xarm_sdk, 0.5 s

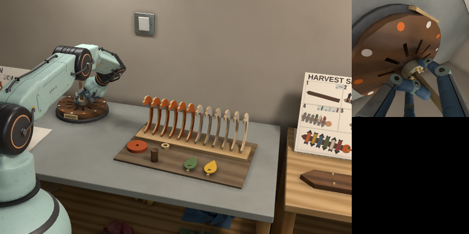R 728 156 57, 16 63 -76, 19 73 65, 43, tips 0 28 102, 28 11 150, -28 12 151. Base. Camera -773 -614 831, 87 21 -45, 25 -97 3
arm.set_servo_cartesian([728.0, 155.7, 57.2, 139.4, 0.0, 165.4])
arm.set_gripper_position(257)
arm.move_thumb(0.0, 28.0, 102.4)
arm.move_index(28.0, 11.2, 150.4)
arm.move_middle(-28.2, 11.6, 150.6)
base.move(0.0, 0.0, 0.0)

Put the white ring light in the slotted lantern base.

arm.set_servo_cartesian([698.7, 151.0, 58.0, 139.8, 0.1, 172.8])
arm.set_gripper_position(182)
arm.move_index(15.0, 8.9, 147.7)
arm.move_middle(-8.1, 6.4, 144.5)
base.move(0.2, 0.0, 0.0)
